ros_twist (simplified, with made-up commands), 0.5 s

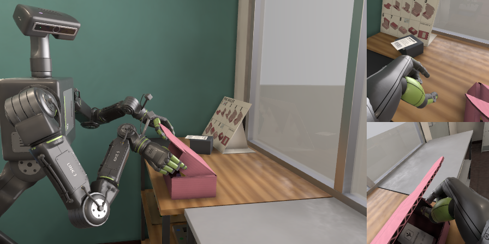R 475 -99 113, 81 14 -57, 18 -98 1, 0, tips 16 39 124, 17 52 125, 6 45 62, -10 43 56, -22 41 51. L 478 266 137, 45 -45 -77, -73 -69 -2, 24, tips 15 -20 124, 15 -75 125, 6 -43 74, -10 -40 66, -21 -39 60. Base. Camera 283 -1086 444, 19 97 -17, 98 -19 2

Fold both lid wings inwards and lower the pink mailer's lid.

right_twist: {linear: {x: 0.001, y: 0.000, z: -0.001}, angular: {x: 0.00, y: 0.00, z: 0.00}}
right_gripper: {position: 0.000}
right_thumb: {thumb_x: 0.000, thumb_y: 0.000, thumb_z: 0.000}
right_index: {index_x: 0.000, index_y: 0.000, index_z: 0.000}
right_middle: {middle_x: 0.000, middle_y: 0.000, middle_z: 0.000}
right_ring: {ring_x: 0.000, ring_y: 0.000, ring_z: 0.000}
right_little: {little_x: 0.000, little_y: 0.000, little_z: 0.000}
left_twist: {linear: {x: 0.052, y: 0.016, z: 0.042}, angular: {x: 0.52, y: 0.00, z: -1.16}}
left_gripper: {position: 0.068}
left_thumb: {thumb_x: 0.000, thumb_y: 0.029, thumb_z: 0.001}
left_index: {index_x: 0.000, index_y: -0.029, index_z: -0.001}
left_middle: {middle_x: 0.000, middle_y: 0.000, middle_z: 0.000}
left_ring: {ring_x: 0.000, ring_y: 0.000, ring_z: 0.000}
left_little: {little_x: 0.000, little_y: 0.000, little_z: 0.000}
cmd_vel: {linear: {x: 0.000, y: 0.000}, angular: {z: 0.000}}
